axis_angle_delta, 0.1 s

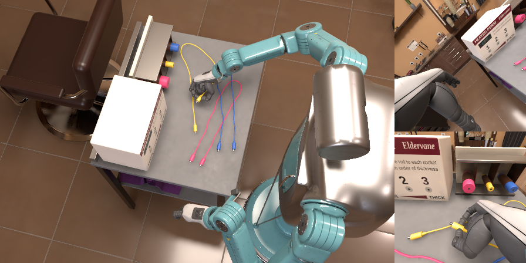R 491 -239 36, -1 60 -80, 92 -30 -24, 1, tips 17 36 105, 19 58 108, 7 45 63. L 377 242 229, -2 0 -100, -100 0 2, 96, tips 15 12 123, 21 -106 124, 4 -106 125. Base. Camera 256 496 1655, 12 -35 -93, -97 -24 -4

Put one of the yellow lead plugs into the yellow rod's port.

right position: 1.4 -2.3 0.4; rotation: 0.11 0.28 -0.95 14.2; gripper: 0.0; thumb: 0.3 1.5 -0.8; index: 0.3 -1.7 -1.1; middle: 0.0 0.1 -0.1
left position: 0.0 0.0 0.0
base: 0.0 0.0 0.0
